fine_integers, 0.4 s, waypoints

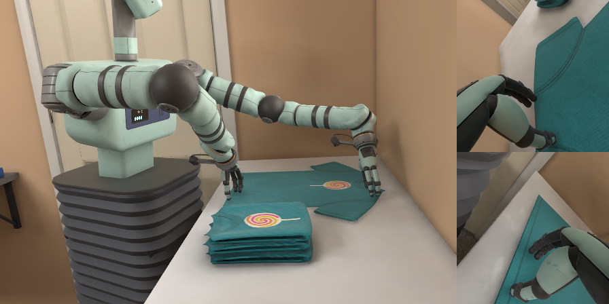R 293 98 22, 0 0 -100, -11 99 0, 51, tips 13 7 104, 18 71 105, 4 71 105. L 657 221 23, 9 3 -100, -40 92 0, 52, tips 13 -7 104, 18 -71 105, 4 -72 105. Base. Camera 821 -804 391, -49 84 -23, 87 49 -9
29293,9763,2160,-1761,31347,19,5142,1273,725,10446,1769,7138,10534,361,7117,10518,65684,22083,2260,-6187,29883,209,5178,1293,-716,10438,1756,-7143,10533,365,-7164,10523,0,0,0

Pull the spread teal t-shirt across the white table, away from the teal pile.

29228,9738,1355,-1758,31348,18,5153,1286,691,10447,1763,7128,10542,360,7100,10512,65723,22002,1822,-6190,29883,212,5197,1307,-681,10438,1756,-7165,10450,362,-7144,10520,12,-7,-1
